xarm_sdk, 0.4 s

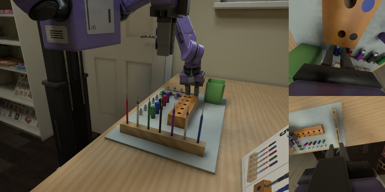R 498 -262 272, 0 0 -100, -3 -100 0, 20. L 533 87 27, 8 25 -96, -100 4 -7, 26. Base. Camera 630 -701 333, -36 86 -37, 92 39 2
right.set_servo_cartesian([498.2, -262.5, 272.0, 179.9, -0.1, -1.5])
right.set_gripper_position(182)
left.set_servo_cartesian([532.8, 87.4, 27.3, -175.9, 14.7, -91.4])
left.set_gripper_position(235)
base.move(0.0, 0.0, 0.0)

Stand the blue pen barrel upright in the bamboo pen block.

right.set_servo_cartesian([498.5, -262.4, 271.8, 179.9, -0.1, -1.5])
left.set_servo_cartesian([532.8, 87.7, 27.2, -176.0, 14.7, -91.4])
left.set_gripper_position(0)
